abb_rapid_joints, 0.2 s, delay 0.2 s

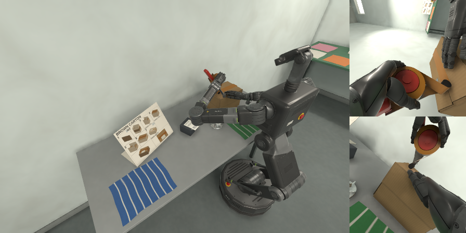R joints 41 41 -74 131 -7 -71 71, 408 -56 937, 41 15 -90, 86 26 44, 29, tips 56 104 74, 27 143 97, 4 153 102, -18 145 97, -40 123 85. L joints 73 46 -74 113 49 -23 -11, 526 29 1119, 75 -30 -59, 0 89 -45, 96, tips 16 9 123, 20 -112 120, 3 -110 125, -13 -107 122, -28 -106 101. Torso joints 348. Base. Camera -389 914 1876, 67 -33 -67, -50 -86 -8
T_ROB_R: MoveAbsJ [40.7,40.9,-74.1,131.1,-7.3,-71.1,70.7], vmax, fine, tool0;
T_ROB_R: g_MoveTo 29.1;
T_ROB_R: Set_thumb [56.0,104.1,73.9];
T_ROB_R: Set_index [26.6,143.2,97.0];
T_ROB_R: Set_middle [4.3,153.2,101.8];
T_ROB_R: Set_ring [-17.7,144.7,97.3];
T_ROB_R: Set_little [-39.7,123.0,85.2];
T_ROB_L: MoveAbsJ [72.9,46.4,-73.9,113.0,48.6,-22.5,-11.5], vmax, fine, tool0;
T_ROB_L: g_MoveTo 96.0;
T_ROB_L: Set_thumb [16.0,8.5,123.3];
T_ROB_L: Set_index [19.7,-111.9,120.3];
T_ROB_L: Set_middle [3.0,-109.7,125.1];
T_ROB_L: Set_ring [-13.1,-107.0,121.7];
T_ROB_L: Set_little [-28.4,-105.5,101.0];
Set_torso [348.0];
Set_base [0.0,0.0,0.0];

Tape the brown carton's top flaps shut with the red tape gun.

T_ROB_R: MoveAbsJ [41.1,40.7,-74.2,130.6,-5.3,-71.3,70.1], vmax, fine, tool0;
T_ROB_R: g_MoveTo 14.2;
T_ROB_R: Set_thumb [56.0,104.5,74.1];
T_ROB_R: Set_index [26.7,142.5,98.0];
T_ROB_R: Set_middle [4.5,148.5,106.5];
T_ROB_R: Set_ring [-17.6,140.8,101.7];
T_ROB_R: Set_little [-39.7,122.9,85.5];
T_ROB_L: MoveAbsJ [72.4,47.0,-74.1,112.9,48.5,-22.1,-11.7], vmax, fine, tool0;
T_ROB_L: g_MoveTo 89.2;
T_ROB_L: Set_thumb [13.1,-16.3,125.2];
T_ROB_L: Set_index [19.6,-87.6,126.5];
T_ROB_L: Set_middle [4.9,-91.1,126.9];
T_ROB_L: Set_ring [-11.7,-95.1,124.7];
T_ROB_L: Set_little [-28.3,-105.6,101.0];
